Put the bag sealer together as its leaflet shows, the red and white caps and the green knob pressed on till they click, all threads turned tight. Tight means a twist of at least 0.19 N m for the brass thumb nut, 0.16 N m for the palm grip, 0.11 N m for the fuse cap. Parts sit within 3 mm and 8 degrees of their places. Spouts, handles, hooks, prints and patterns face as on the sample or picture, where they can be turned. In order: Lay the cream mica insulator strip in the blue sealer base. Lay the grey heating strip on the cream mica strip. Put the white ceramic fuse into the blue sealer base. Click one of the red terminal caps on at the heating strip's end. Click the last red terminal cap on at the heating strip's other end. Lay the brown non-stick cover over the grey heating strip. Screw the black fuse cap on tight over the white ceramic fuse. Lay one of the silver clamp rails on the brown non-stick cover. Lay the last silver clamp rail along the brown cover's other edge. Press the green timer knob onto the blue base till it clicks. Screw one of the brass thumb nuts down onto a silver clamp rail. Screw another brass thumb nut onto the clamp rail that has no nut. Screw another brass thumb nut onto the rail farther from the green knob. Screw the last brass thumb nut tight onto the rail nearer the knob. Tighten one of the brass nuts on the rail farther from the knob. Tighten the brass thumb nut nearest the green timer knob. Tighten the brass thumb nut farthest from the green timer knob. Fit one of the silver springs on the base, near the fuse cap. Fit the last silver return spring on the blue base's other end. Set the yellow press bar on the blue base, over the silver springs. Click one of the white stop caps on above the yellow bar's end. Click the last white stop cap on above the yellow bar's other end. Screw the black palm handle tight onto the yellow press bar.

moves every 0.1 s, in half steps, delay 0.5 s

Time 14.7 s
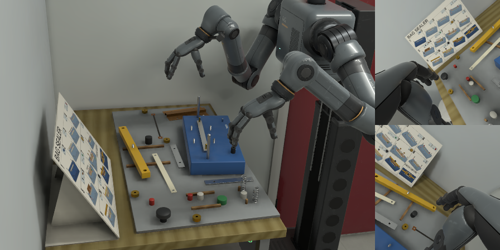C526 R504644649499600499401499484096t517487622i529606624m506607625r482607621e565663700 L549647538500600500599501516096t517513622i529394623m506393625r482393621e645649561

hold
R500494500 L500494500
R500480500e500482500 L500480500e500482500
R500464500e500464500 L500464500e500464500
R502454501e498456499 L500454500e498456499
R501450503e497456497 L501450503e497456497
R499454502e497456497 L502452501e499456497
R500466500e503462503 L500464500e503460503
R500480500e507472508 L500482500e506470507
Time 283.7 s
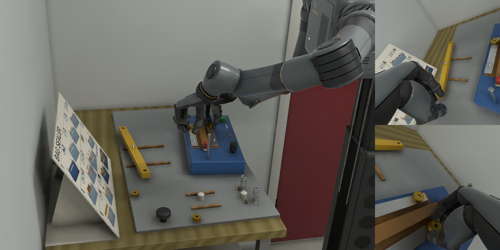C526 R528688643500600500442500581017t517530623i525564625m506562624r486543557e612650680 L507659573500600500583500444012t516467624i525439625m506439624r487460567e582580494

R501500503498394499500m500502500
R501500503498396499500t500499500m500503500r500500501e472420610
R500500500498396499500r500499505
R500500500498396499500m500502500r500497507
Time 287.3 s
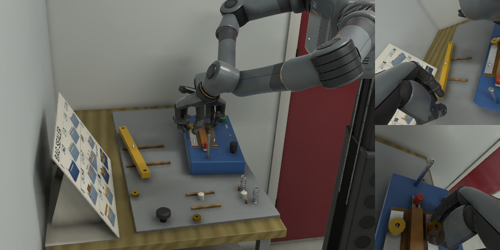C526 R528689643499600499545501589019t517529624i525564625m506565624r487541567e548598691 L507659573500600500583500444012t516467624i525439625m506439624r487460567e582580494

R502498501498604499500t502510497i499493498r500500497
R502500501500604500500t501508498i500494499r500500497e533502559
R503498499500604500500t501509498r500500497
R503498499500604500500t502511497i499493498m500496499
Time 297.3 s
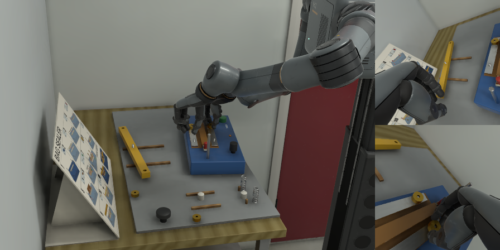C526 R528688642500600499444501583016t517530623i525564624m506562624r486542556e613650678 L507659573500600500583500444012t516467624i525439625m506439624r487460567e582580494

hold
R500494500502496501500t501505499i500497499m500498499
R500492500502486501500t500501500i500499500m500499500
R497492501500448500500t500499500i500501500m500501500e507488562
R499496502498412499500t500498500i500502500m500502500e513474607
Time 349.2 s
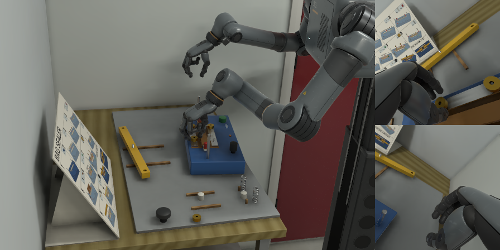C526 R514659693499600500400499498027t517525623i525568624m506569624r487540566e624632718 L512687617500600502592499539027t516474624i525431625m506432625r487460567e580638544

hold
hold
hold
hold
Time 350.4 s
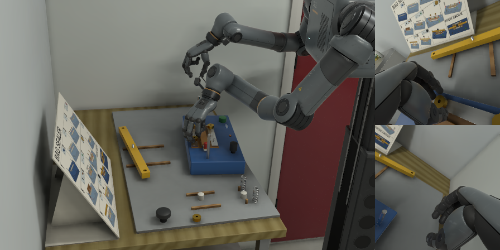C526 R514659693499600500400499498027t517525623i525568624m506569624r487540566e624632718 L512688617500600500562500578026t516474624i525431625m506432625r487460567e581640563

L501500498501512498500t500496499i500503499m500501499r500500499
L500500500500548500500t500491497i500504498m500503498r500500497
L500500500500586500500t501488497i500506498m500505498
L501498498500604500500t501488497r500500497e492480387
L502498496502608501500i499506498r500500497
L501498498502606501500t501488497i499507498m500504499e484454394
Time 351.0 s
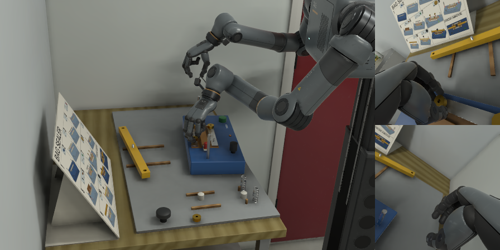C526 R514659693499600500400499498027t517525623i525568624m506569624r487540566e624632718 L512688617501600501564499577020t517472624i525435625m506435625r487460567e580640561

L501498498501606498500t500488497i499508498r500500497
L500498500501608498500r500500497e467430423
L500498500503606499500
L500498500503600499500r500499497
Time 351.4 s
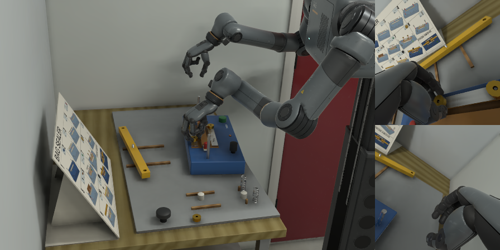C526 R515659693499600500400499498027t517525623i525568624m506569624r487540566e624632718 L512689617501600499594500533017t517470623i525436624m506437624r487459564e579638546

L500500500503594499500e427394487
L500498500501582498500
L498498499501566498500m500505498r500499499
L498498499500558500500
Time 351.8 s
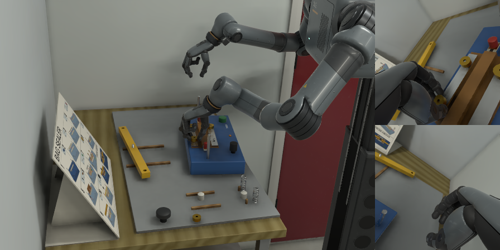C526 R514659693499600500400499498027t517525623i525568624m506569624r487540566e624632718 L513688617500600499589499455017t518469623i525436625m506437624r487459560e574626526

L498498499500556500500
L497498501500564500500e493520530
L497498501500572500500e507560532
L500498500501580498500
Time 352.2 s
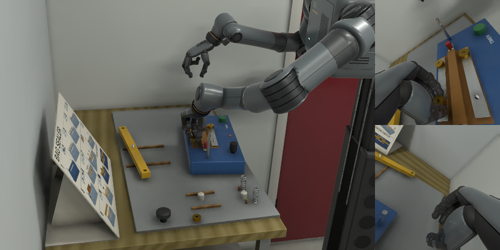C526 R514659693499600500400499498027t517525623i525568624m506569624r487540566e624632718 L512688617500600499533499406016t517469623i525436625m506437624r487458557e557600524

L499498502499592497500
L499498502498602499500
L499498502500606500500
L501498503498598499500
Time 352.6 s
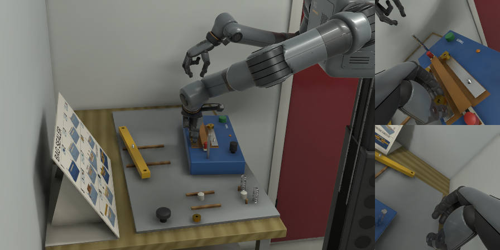C526 R515659693499600500400499498027t517525623i525568624m506569624r487540566e624632718 L512688617498600499487499401016t517469623i525436625m506437624r486458557e553600531

L501498503498570499500
L501498503498538499500
hold
L502498501499504502500
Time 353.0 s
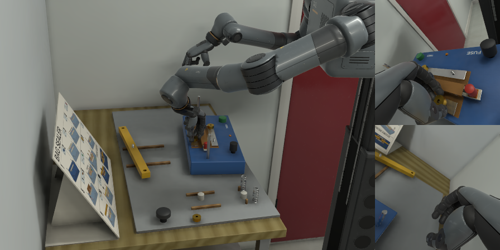C526 R514659693499600500400499498027t517525623i525568624m506569624r487540566e624632718 L512688617498600500433499426016t517469623i525436625m506437624r486458557e551604545

hold
Lt499490497i500506498m500503499r500499500
Lt499494498i500504499m500501499
L502494501t500498500i500501500m500501500r500501500
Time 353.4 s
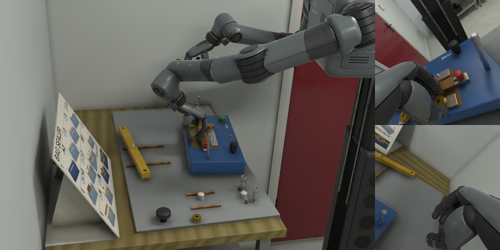C526 R514659693499600500400499498027t517525623i525568624m506569624r487540566e624632718 L512689617499600501404499470016t518470624i525436625m506437624r486458557e550604563

L502492501500498500500t500501500i500499500m500499500r500501500
L502492501500494500500i500499500m500499500
L502496501498484499500t500501500i500498500m500498500e496494485
L500500500500448500500t500502500i500497500m500497500
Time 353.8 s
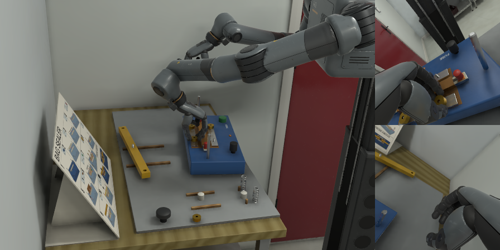C526 R514659693499600500400499498027t517525623i525568624m506569624r487540566e624632718 L512689617498600500404499472017t517470624i525436625m506437624r486457557e550604563

L501502498500412500500t501503500i500497500m500497500e506502400
L502502495500396500500t501503500
L502500496502394501500
L501498498502402501500t500501500i500499500r500500502e523484410
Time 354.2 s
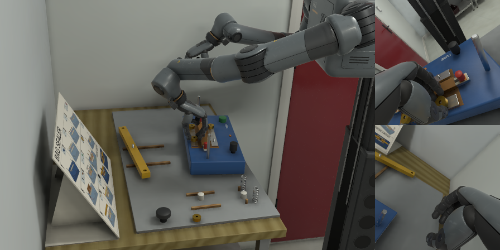C526 R514659693499600500400499498027t517525623i525568624m506569624r487540566e624632718 L512687617499600500405499469020t517472624i525435625m506436624r487458557e549604561

L502500501502412501500t499500500m500499501r500501505
L499500502502420501500r500501505
L502500501502426501500r500501506e526508452
L502500501502430501500m500499500r500501505
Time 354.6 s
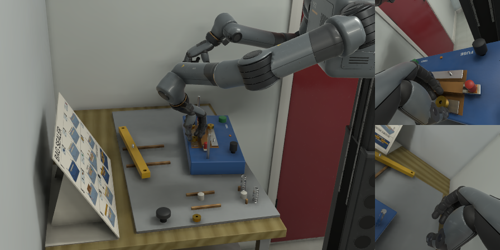C526 R514659693499600500400499498027t517525623i525568624m506569624r487540566e624632718 L512688617499600498435498424025t518474624i525432625m506433624r487458557e550604544

L504500502502430501500r500501504e552564469
L504498502502424501500
L502500501501418503500r500500501
L499500502498408504500r500500501
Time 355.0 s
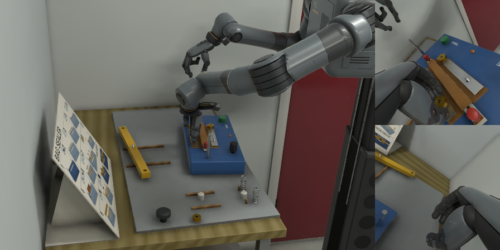C526 R514659693499600500400499498027t517525623i525568624m506569624r487540566e624632718 L512688617500600498498498400027t517475624i525431625m506432625r487459561e555600528

L497502501499398502500
L497502501499394502500e548578564
L498502499497392501500
L498502499497392503500
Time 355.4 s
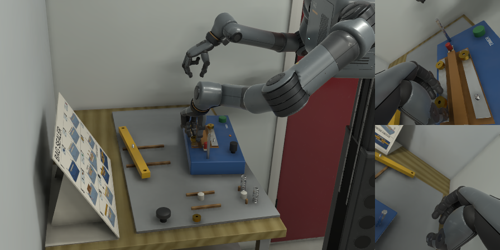C526 R514659693499600500400499498027t517525623i525568624m506569624r487540566e624632718 L513687617501600499551499414027t517475624i526431625m506431625r487460566e565612521

L500504500497392501500e516540606
L502504501497392501500e498520607
L500502500497398501500
L500502500497426501500
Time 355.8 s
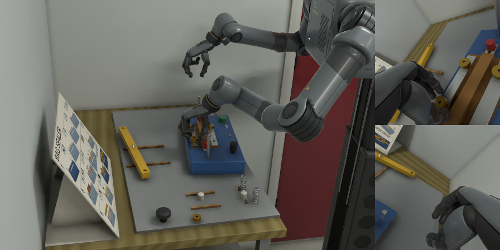C526 R514659693499600500400499498027t517525623i525568624m506569624r487540566e624632718 L513687617501600500595499470027t517475624i526431625m506431625r487460567e578631530

L502502501496458498500
L503500499498482499500
L503500499500494500500
hold
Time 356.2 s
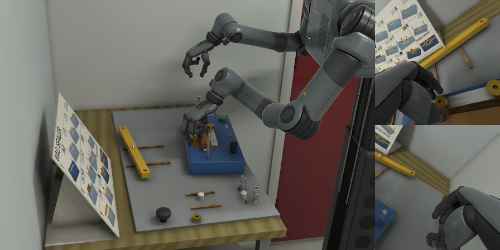C526 R515659693499600500400499498027t517525623i525568624m506569624r487540566e624632718 L512688617500600501582499557027t517475624i526431625m506431625r487460567e581640557

hold
L500500500498502499500t500497500i500503500m500503500
L500500500498504499500t500494500i499506500m500505500
L499500497500504500500m500505500
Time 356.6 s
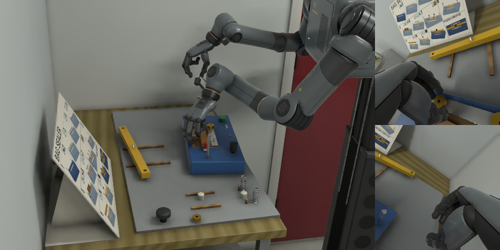C526 R514659693499600500400499498027t517525623i525568624m506569624r487540566e624632718 L512688618500600501563499578027t517475624i526431625m506431625r487460567e581640563

L501500498500512500500t500497499i500502499m500501499
L500500500500548500500t500495498i500502499m500501499r500500498e495498443
L500500500501586498500t501492497i500504498m500503498r500500497
L501500498501604498500t500492498e492482387
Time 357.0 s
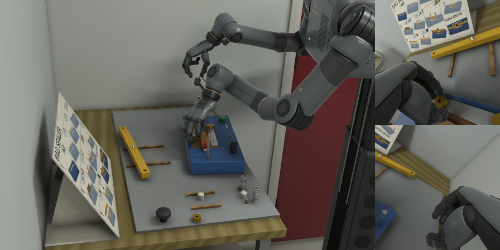C526 R514659693499600500400499498027t517525623i525568624m506569624r487540566e624632718 L512688617500600500562500578027t517475624i525432625m506432625r487460567e581640564

L502500496502606501500t500491498m500504499r500500497
L502498496502606501500t500490497i500504499m500505498r500500497e484454394
L499500497501608498500
L499500497501608498500t499490497i500505499m500506498r500500497
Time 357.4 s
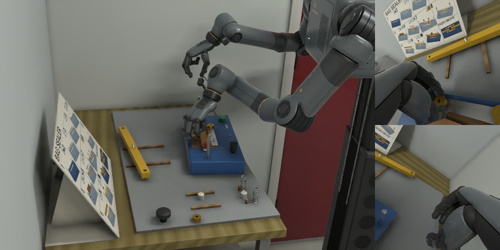C526 R514659693499600500400499498027t517525623i525568624m506569624r487540566e624632718 L512688617500600500575500566019t517470623i525435624m506435624r487460566e581640558

L499498497503606499500e453418439
L499500497503600499500r500500497
L498500499501592498500
L498498499501582498500
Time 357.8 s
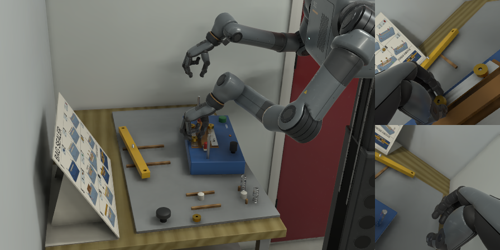C526 R514659693499600500400499498027t517525623i525568624m506569624r487540566e624632718 L513688617500600499599499483016t518469623i525436624m506436624r487460562e577630530

L496498498501570498500r500499499
L495500498501564498500
L495498498500564500500
L496498500500568500500r500499499e488520536
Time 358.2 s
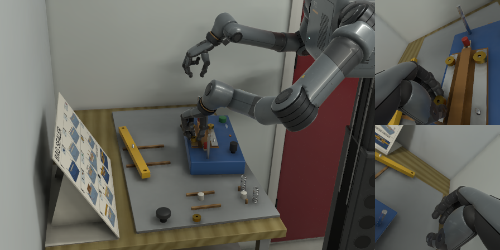C526 R514659693499600500400499498027t517525623i525568624m506569624r487540566e624632718 L513688617500600499565499424016t517469623i525437624m506436624r487460559e568617522

L497498501501574498500
L497498501501582498500
L497500503501596498500
L497498503501604498500
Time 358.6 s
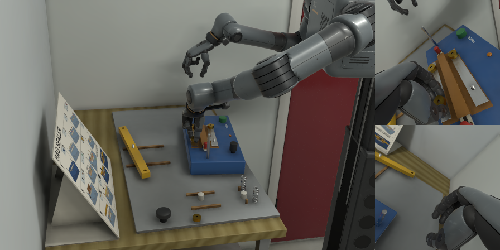C526 R514659693499600500400499498027t517525623i525568624m506569624r487540566e624632718 L512688617500600499515499401016t517469623i525437624m506436624r487459558e555598526

L498498504500606500500
L500498504498592499500e488492613
L500498504498560499500
L501498503500532500500
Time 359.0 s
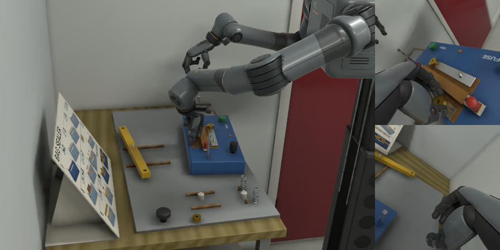C526 R514659693499600500400499498027t517525623i525568624m506569624r487540566e624632718 L512688617499600499460499408016t517469623i525437624m506436624r487458557e552602536

hold
hold
hold
hold
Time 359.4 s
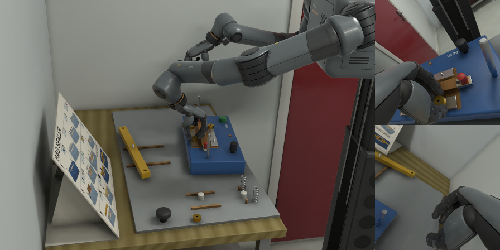C526 R514659693499600500400499498027t517525623i525568624m506569624r487540566e624632718 L512688617499600500406499465016t517469623i525437624m506436624r487458557e549603562

L502494505498496499500t500494499i500502500m500503499r500499500
L502492505498486499500t500499500i500501500m500501500r500499500
L503494503500450500500t500501500i500499500m500499500r500501500
L501496503502414501500t500501500i500498500m500498500r500501500e505500397
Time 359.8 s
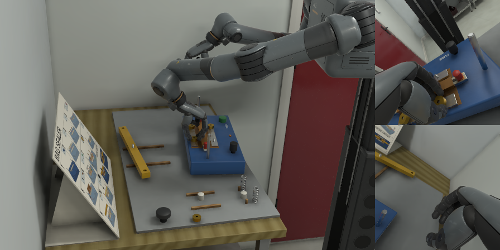C526 R514659693499600500400499498027t517525623i525568624m506569624r487540566e624632718 L512688617499600501404499473016t517469623i525437624m506436624r487458557e549603563

L501498498502398501500t500501500i500497500m500496500
L502500496500396500500t500501500
L503500499500402500500e522486407
L502500501502410501500
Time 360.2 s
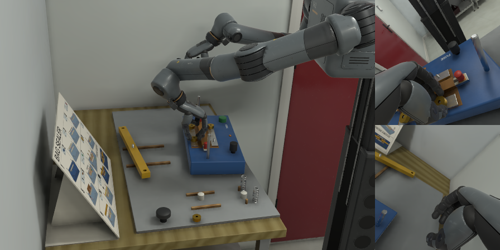C526 R514659693499600500400499498027t517525623i525568624m506569624r487540566e624632718 L512688617499600499405499468017t517470623i525437624m506436624r486458557e549603562

L500500500501418503500t500502500i500499500r500501504
L502502501500428500500t500502500r500501505e517488457
L502500501502434501500t500502500i500498500m500499500r500500507e530524463
L503502499502432501500r500500506
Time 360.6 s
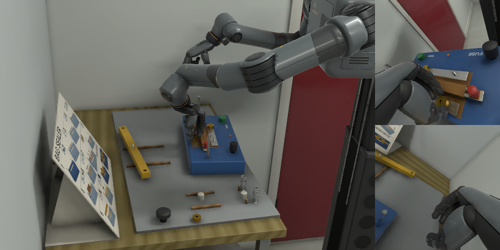C526 R514659693499600500400499498027t517525623i525568624m506569624r487540566e624632718 L512687617499600498457498410022t517472623i525434624m506433624r487459557e552602535

L502502501501426503500t500501500
L500502500499422502500r500500503
L497500501499412502500
L497500501498400504500r500500501
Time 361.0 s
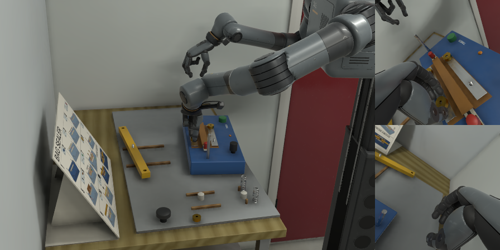C526 R514659693499600500400499498027t517525623i525568624m506569624r487540566e624632718 L512687617500600498509498400024t517473623i525433624m506432624r487459560e555599527

L498502499497394503500
L498502499497392501500
L498504499497392501500e525556590
L498504499497392503500
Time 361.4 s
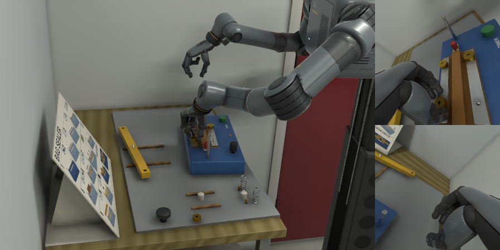C526 R514659693499600500400499498027t517525623i525568624m506569624r487540566e624632718 L513687617501600499559499420026t517474623i525431624m506431624r487459566e566614521

L500504500497394503500e506528608
L502504501496396500500e497512608
L502502501496418498500
L502500501496448498500
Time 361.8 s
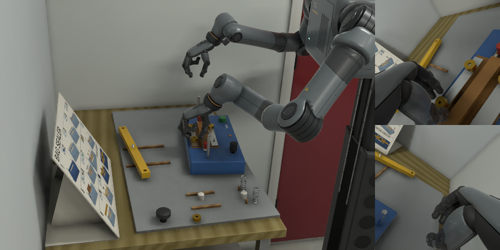C526 R514659693499600500400499498027t517525623i525568624m506569624r487540566e624632718 L512687617502600501600498495026t517474623i525431624m506431624r487459567e579635537

L501500498497474501500
hold
hold
hold
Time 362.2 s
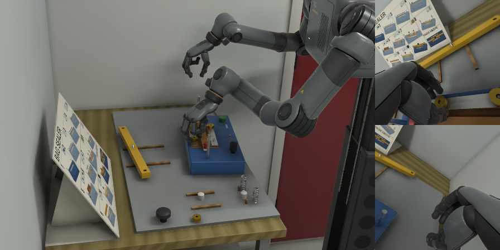C526 R514659693499600500400499498027t517525623i525568624m506569624r487540566e624632718 L512688617501600501580499560027t517474623i525431624m506431624r487459567e580639555

L500502500t500499500i500501500m500501500
L500502500501504498500t500496500i500504500m500504500
L501502498501506498500
L501500498500512500500t500496500i500504500m500504500
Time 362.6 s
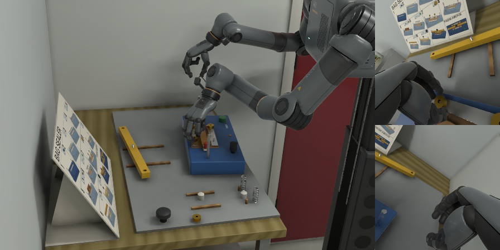C526 R514659693499600500400499498027t517525623i525568624m506569624r487540566e624632718 L512688618500600500563500578027t517474623i525431624m506431624r487459567e580639563

L500500500500548500500t500499500i500500499m500499500
L500500500500586500500t500495498i500502499m500501499r500500499e491492404
L501500498500602500500t501491498i500505499m500503499r500500497
L502498496501606498500t501490497m500505498
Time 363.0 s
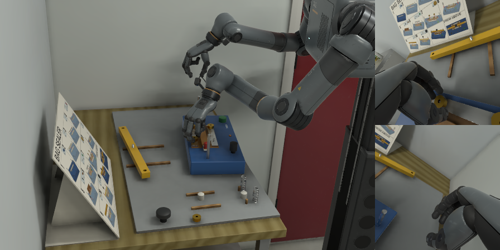C526 R514659693499600500400499498027t517525623i525568624m506569624r487540566e624632718 L512688617501600500564499577024t517473623i525432624m506433624r487459567e580639562

L501498498503608499500t500490497i500505499m500505498r500500497e484452396
L499500497503608499500t499490497m500506498r500500497
L499500497503606499500i500505499r500500497
L501500498503604499500r500500497e453418444
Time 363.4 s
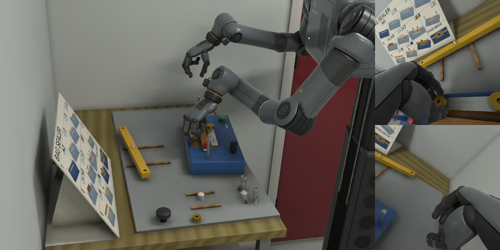C526 R514659693499600500400499498027t517525623i525568624m506569624r487540566e624632718 L512688618501600500587499550019t517470623i525435624m506434624r487459567e579639551

L500500500501598498500r500500497
L498500499501590498500
L498500499503580499500r500499497
L498500499503568499500
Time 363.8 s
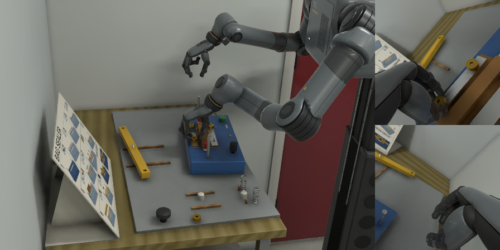C526 R514659693499600500400499498027t517525623i525568624m506569624r487540566e624632718 L513688617501600499593499462016t518469623i525437624m506436624r487459562e574626526

L496500498501560498500
L496500498498560499500r500499499
L496498500498564499500e489516534
L497498501501570498500
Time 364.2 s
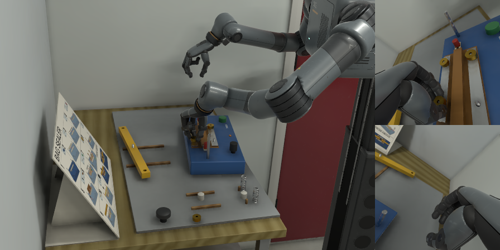C526 R514659693499600500400499498027t517525623i525568624m506569624r487540566e624632718 L513688617500600499544499410016t517469623i525437624m506436624r487459559e560605522

L497498501501576498500
L497500503501590498500
L498500504501602498500
L498498504501606498500
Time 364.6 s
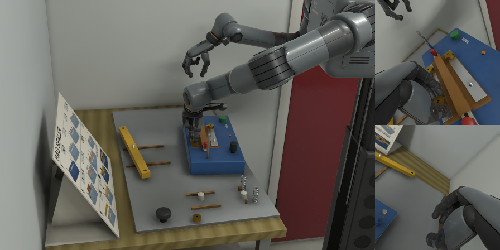C526 R515659693499600500400499498027t517525623i525568624m506569624r487540566e624632718 L512688617499600499505499400016t517469623i525437624m506436624r487458557e553595528

L498498504499598497500
L500498504498570499500e494492592
L502498505498540499500
L503498503500518500500
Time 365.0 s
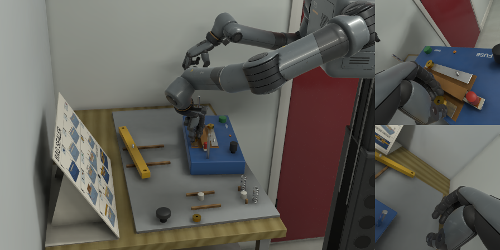C526 R514659693499600500400499498027t517525623i525568624m506569624r487540566e624632718 L512688617499600500440499420016t518469623i525437624m506436624r486458557e550604545

L503498503500506500500
hold
Lt498492498m500504499
Lt499495499i500503499m500503499
